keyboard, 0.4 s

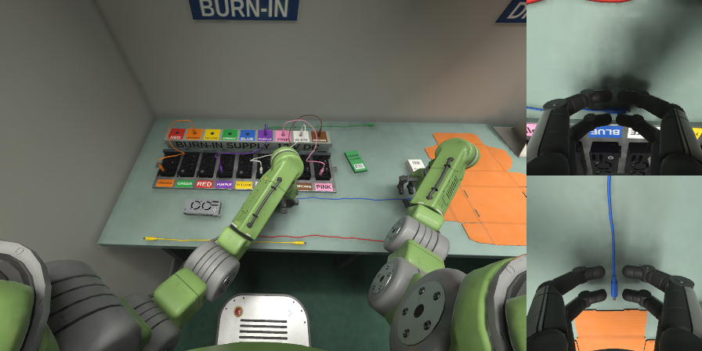R 536 701 381, 0 100 0, 1 0 100, 21, tips 18 -19 131, 18 18 130, -18 18 130, -18 -18 131. L 61 691 361, 0 100 8, -100 0 3, 5, tips 19 11 130, 18 -10 130, -18 -10 131, -18 10 131. Base. Camera 716, 0 82 57, 100 0 0

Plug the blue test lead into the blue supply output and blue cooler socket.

R> a2 r1 L> a2
